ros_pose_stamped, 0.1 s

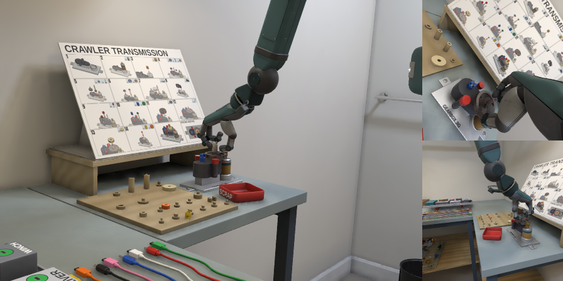R 617 -158 89, 5 -14 -99, 99 -13 7, 10, tips 17 29 107, 18 65 108, 6 43 74. Base. Camera 125 1036 336, 39 -91 -17, -92 -40 5
pose: {position: {x: 0.6172, y: -0.1583, z: 0.0889}, orientation: {x: 0.750, y: 0.657, z: -0.028, w: 0.071}}
gripper: {position: 0.0096}
thumb: {thumb_x: 0.0171, thumb_y: 0.0292, thumb_z: 0.1067}
index: {index_x: 0.0175, index_y: 0.0646, index_z: 0.1077}
middle: {middle_x: 0.0061, middle_y: 0.0431, middle_z: 0.0736}
base: {forward: 0.0000, left: 0.0000, turn_left: 0.000}

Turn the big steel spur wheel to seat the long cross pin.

pose: {position: {x: 0.6181, y: -0.1584, z: 0.0901}, orientation: {x: 0.715, y: 0.691, z: -0.062, w: 0.084}}
thumb: {thumb_x: 0.0175, thumb_y: 0.0286, thumb_z: 0.1067}
index: {index_x: 0.0173, index_y: 0.0642, index_z: 0.1075}
middle: {middle_x: 0.0061, middle_y: 0.0432, middle_z: 0.0736}
